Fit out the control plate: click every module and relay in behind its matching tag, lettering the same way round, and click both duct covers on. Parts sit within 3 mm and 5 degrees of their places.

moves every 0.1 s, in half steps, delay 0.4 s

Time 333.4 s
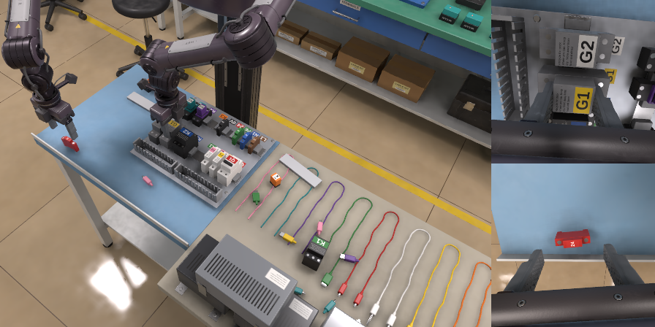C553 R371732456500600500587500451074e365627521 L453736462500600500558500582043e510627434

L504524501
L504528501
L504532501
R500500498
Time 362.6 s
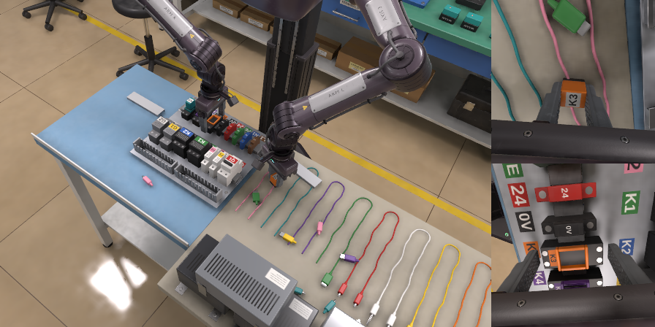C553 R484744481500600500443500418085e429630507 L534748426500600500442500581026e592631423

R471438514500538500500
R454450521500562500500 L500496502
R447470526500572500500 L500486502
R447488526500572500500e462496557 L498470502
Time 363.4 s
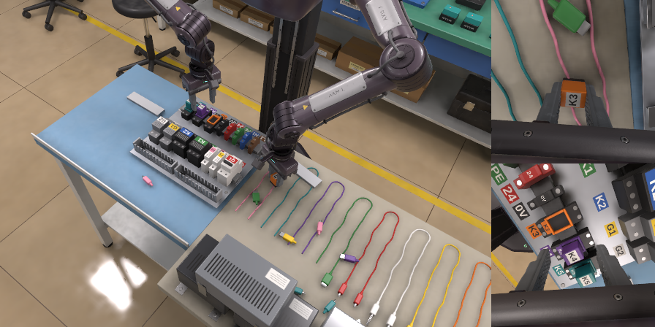C553 R474726485500600500413500450057e419621518 L534747426500600500442500581026e592630423

R447504526500574500500 L453432553500534500500
R447504524500574500500 L440456569500544498500e426484482
R446504524500572500500 L431478576500548498500e406492483
R445504526500572500500 L428492580500548500500e400510492
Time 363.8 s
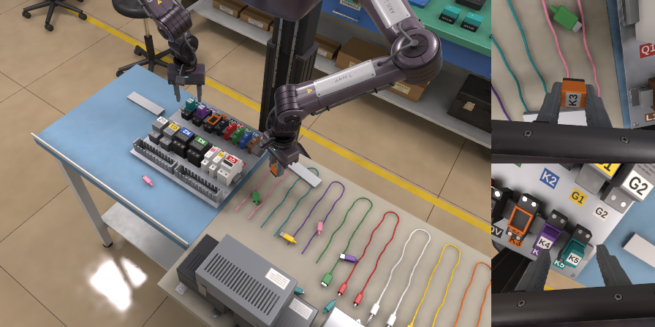C553 R463727490500600500400500504057e412622531 L533733428500600500445500583026e596624423

R449502526500572500500 L430504582500550500500e399516498
R451502525502572500500 L432512580500550500500e393518507
R451502525502572500500 L433516578500550502500e394518517
R449504524500572500500 L433518576500548502500
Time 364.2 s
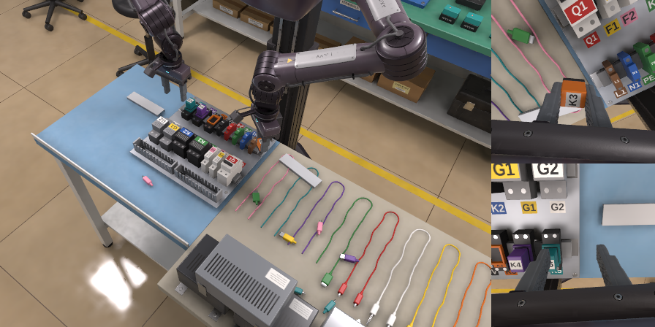C553 R451728495500600500418501558057e408622545 L520722441500600500473500596026e582621420

R450504522500572502500 L433518578500548500500
R449502524500572502500 L435516577502548500500
R449502524500574500500 L442514568502544500500
R454502523500572500500 L454512555500536502500
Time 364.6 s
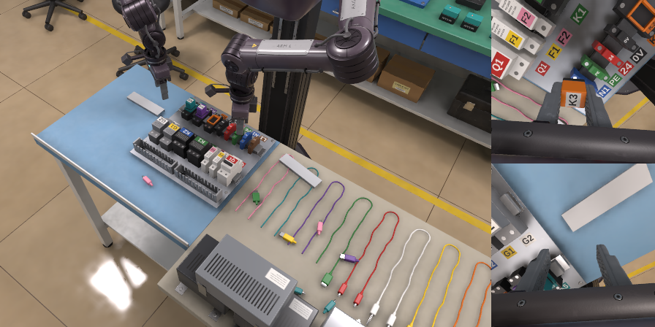C553 R439729501501600500462500593057e407622556 L504724459500600499511501599026e559624421

R458504520500562500500 L467508539500524502500
R465508515500552500500 L480504523500516500500
R478516511502536500500e500502502 L494502511
R491520507500518500500e499502492
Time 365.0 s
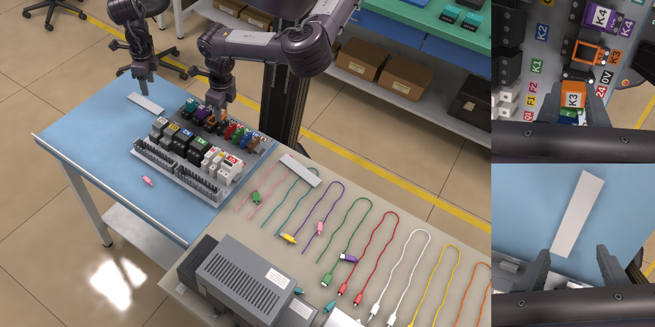C553 R427730506500600500518500598057e407623567 L489729475501600500546500589026e538628430

R498512502500506502500
L502498500
hold
hold
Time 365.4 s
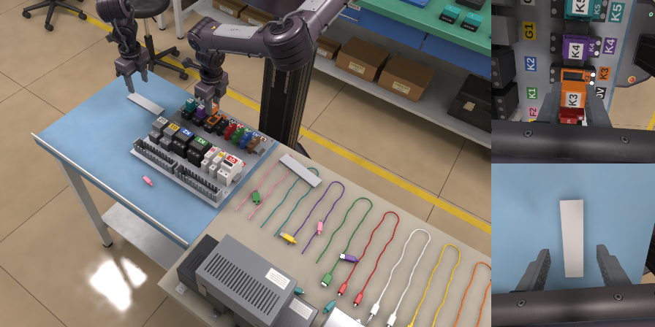C553 R419732509501600500555500583057e408623571 L484730482501600500558500582026e531629435

hold
hold
R504498499 L504498499
R507498497 L507500497
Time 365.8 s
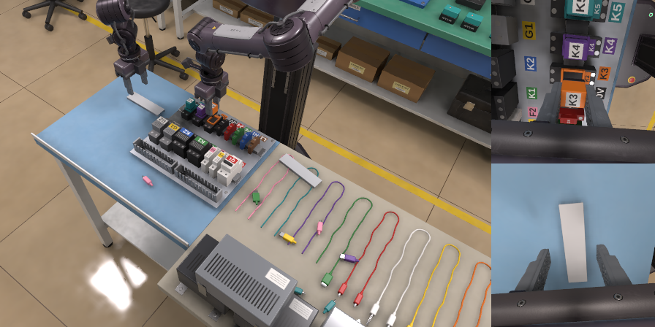C553 R418734509500600500557500582057e408623571 L484730481500600500557500582026e531629435

hold
hold
L502498500
hold
L502502500
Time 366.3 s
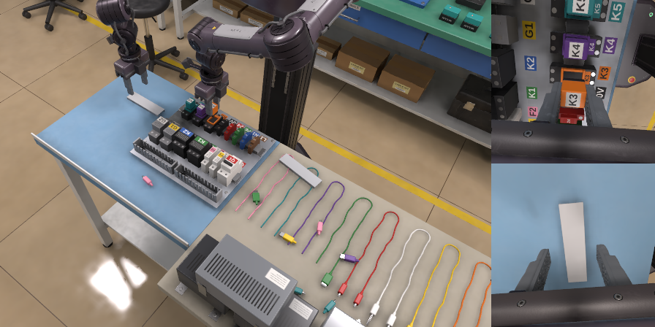C553 R419734509500600500557500582057e408623570 L484730481500600500557500582026e531629434

L502510500
L502516500498500500500
L502516500
L502516500
L502518500
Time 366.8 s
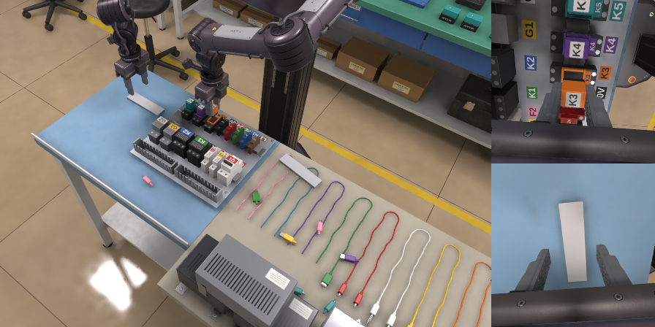C553 R419734509500600500557500582057e408623570 L484731481500600500557500582026e531630434

L504520501
L504520501
L502518500
L502526500
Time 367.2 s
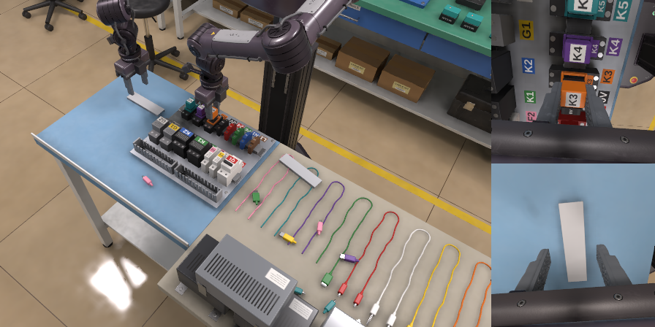C553 R419734509500600500557500582057e408623570 L484735481501600499557501582026e530632436

L502530500
R500500500 L502530500
L502528500
hold
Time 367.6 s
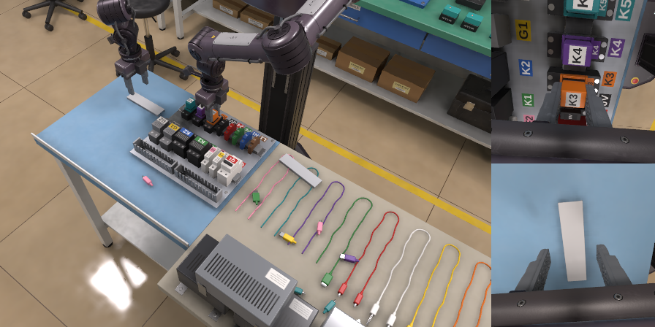C553 R419734509500600500557500582057e408623570 L484737481501600498558501582026e530633436

L502522500
L502510500
L502502500
L502496500
L502494500
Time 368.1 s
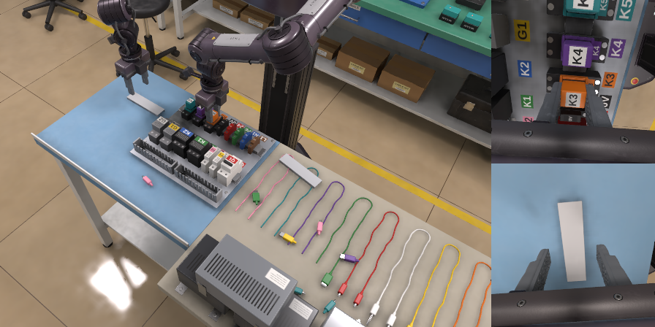C553 R419734509500600500557500582057e408623570 L484738481501600499558500582026e530634437

hold
hold
hold
hold
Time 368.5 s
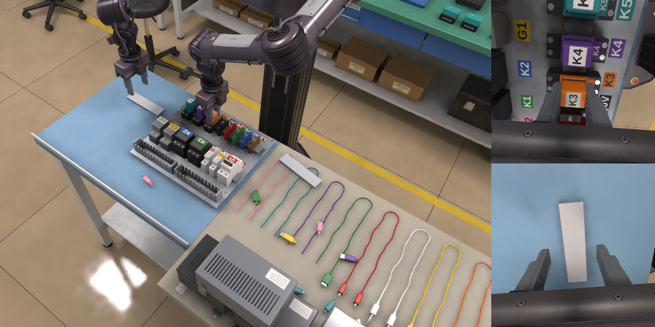C553 R419734509500600500557500582057e408623570 L484738481501600499558500582026e530634436

R504512501 L502494500500500500514
R506528501
R506546501
R504558501
R502554500
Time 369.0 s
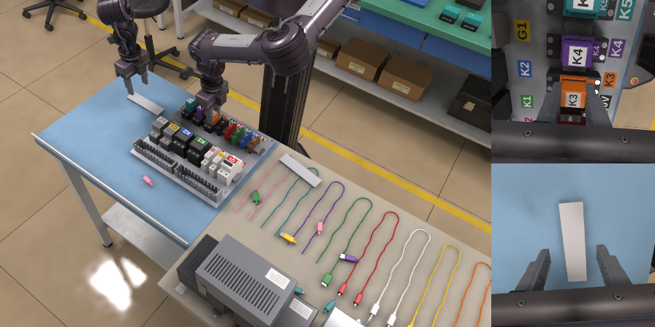C553 R419734509500600500557500582057e408623570 L484738481501600499558500582026e530634436

R502542500
R502526500
R502512500
R502502500
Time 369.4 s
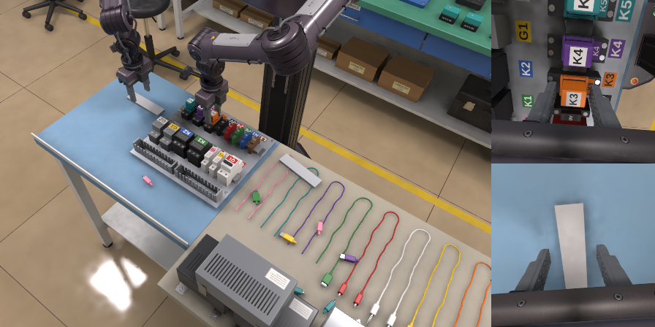C553 R419744509500600500557500582057e408627566 L484737481501600499558500582040e530633436

hold
R504498501500500500460
R502498500500500500460
R502498500500500500460
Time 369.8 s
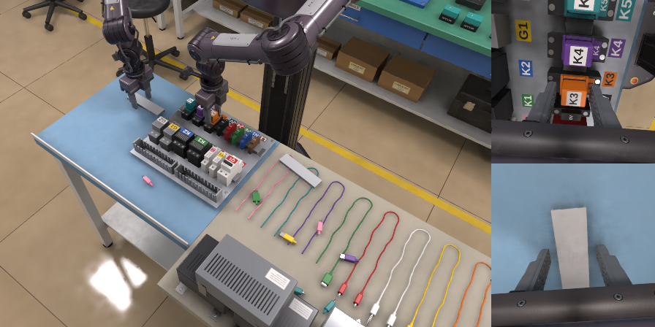C553 R419751509500600500557500582057e409631564 L484737481501600499558500582040e530633436

R502498500500500500460
R502498500500500500463
hold
L502496500
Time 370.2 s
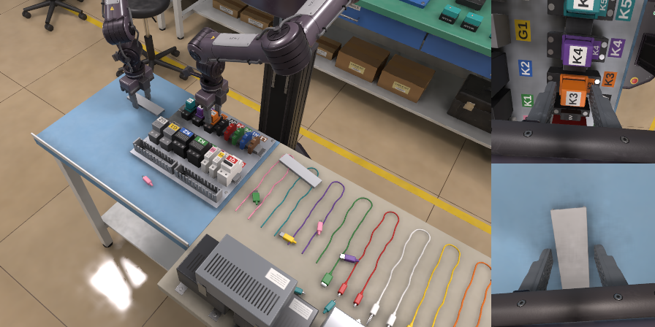C553 R419751509500600500557500582044e409631564 L484737481501600499558500582040e530633436

R504486501 L502486500
R504470501 L504474501500500502516
R502448498 L513460496
R506430491e496472512 L524448490500502500500
R511420469e495474491 L547454473500504500500
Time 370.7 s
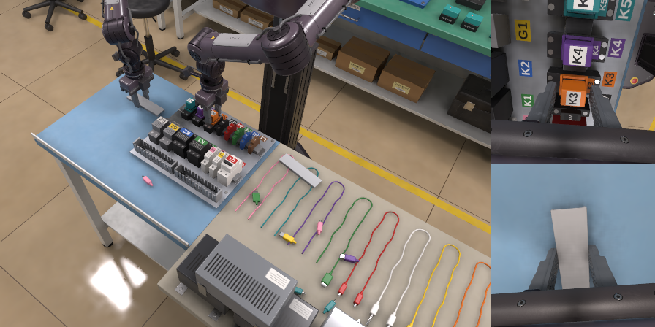C553 R419751509500600500557500582036e409631564 L484737481501600499558500582040e530633436

R519422444e493478466 L572472459500506500500
R527442419 L585490451502506500500
R530464404 L590504448502506500500
R533482398 L587510449500506500500
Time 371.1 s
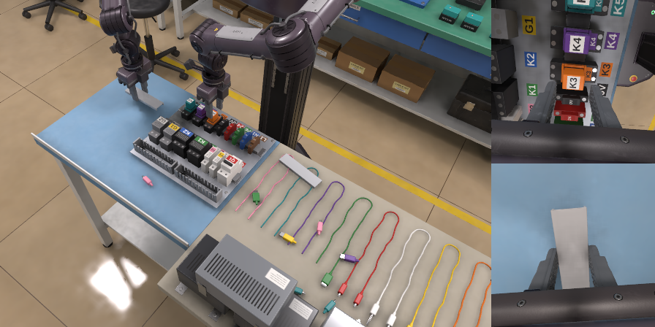C553 R419740508500600500557500582036e408626567 L486729480500600499558501582043e533628433

R531492398 L587512451500506500500
R531500400 L587514451500506500500e594482483
R533504400 L587514451500506500500
R533506398 L587514451500506500500
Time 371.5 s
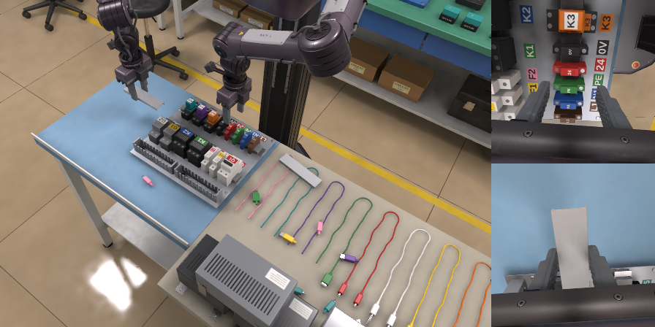C553 R424727492500600500557500582036e407624555 L503726469500600500562500579056e551624423

R533506400 L587514451500506500500e618504509
R529506411e551508413 L585514451500506500500e626516523
R524508429 L585514453500506500500e618512533
R513516460 L574510459500506500500e595504536
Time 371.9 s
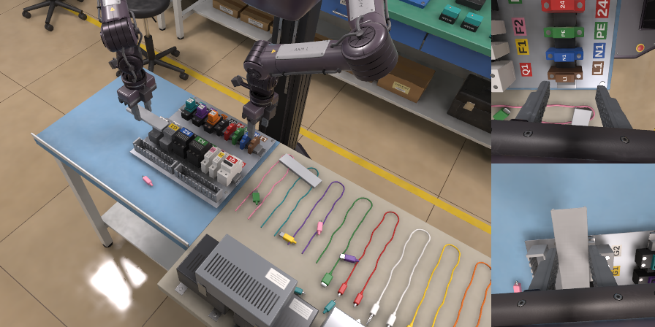C553 R431727469500600501557499582036e412626533 L522729458500600500565501576056e572620419

R504522487 L558508467e571504534
R498514500 L540506478498502498500e547506524
L526502488498502498500e524502514
L513500494e512496504
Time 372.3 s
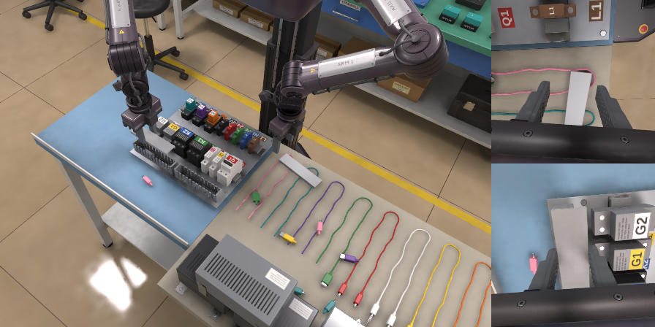C553 R437729448500600501557499582036e423629514 L541732447499600500569500573056e600622424

hold
hold
hold
hold
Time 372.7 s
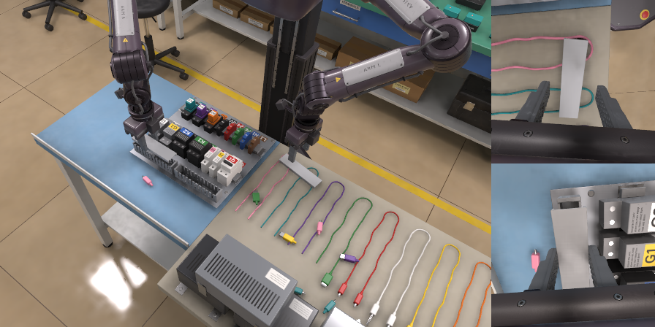C553 R438732446500600500557500582036e425630512 L551734441500600500570500571056e612622430

L497498504
R497500508 L495498505
hold
hold
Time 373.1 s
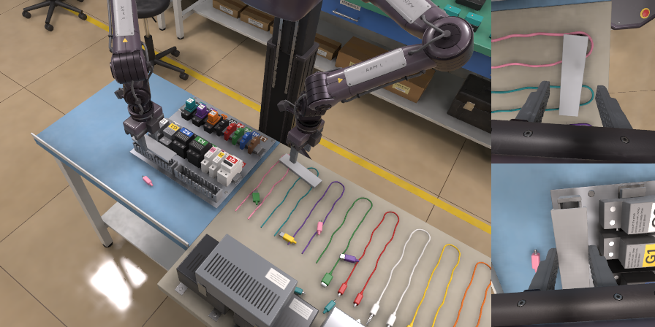C553 R438732446500600500557500582036e425630512 L552734441500600500570500571056e613622430

hold
R502506502
R502514502
R500518502
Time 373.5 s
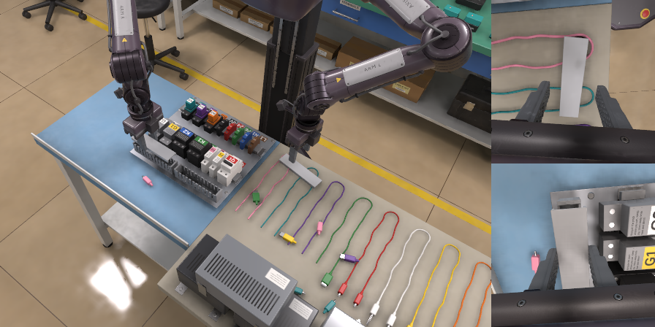C553 R437733447500600500557500582036e425631512 L551734441500600500570500571056e612622430

R498518502
R500518502
R499518504
R501520504
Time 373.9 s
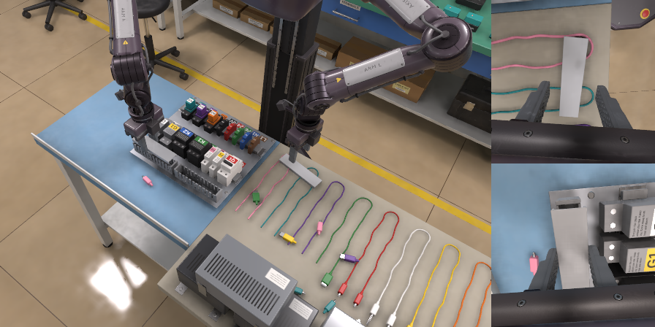C553 R438735447500600500557500582036e425631512 L551734441500600500570500571056e612622430

R502518502
R500518502
R499522504
R499528504
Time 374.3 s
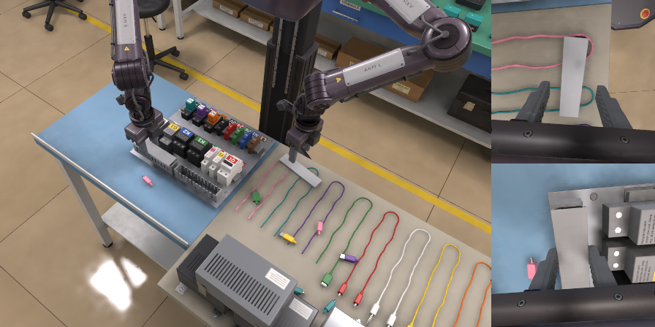C553 R437739447500600500557500582036e427634511 L551734441500600500570500571056e612622430

R499530504 L496500499
hold
hold
R499518504
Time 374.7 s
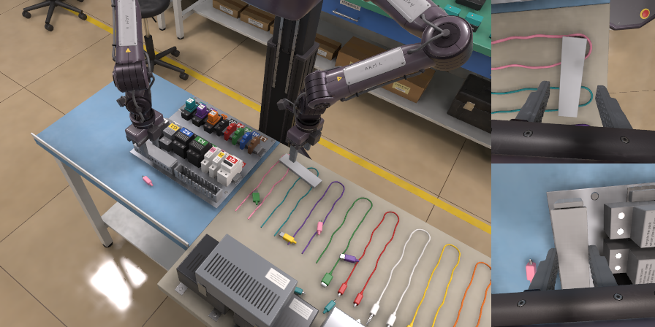C553 R437741446500600500557500582036e428635510 L552734441500600500570500571056e612622430

R499506504
R499500504
R500494502
hold
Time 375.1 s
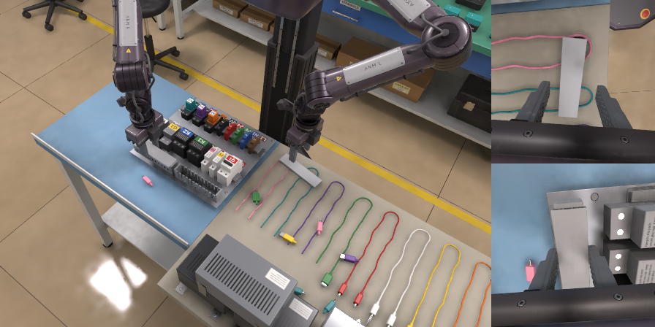C553 R437741446500600500557500582036e428635510 L552734441500600500570500571056e611622429

hold
R500494502500500500514 L501512504
L501528506500502500500
L501546504
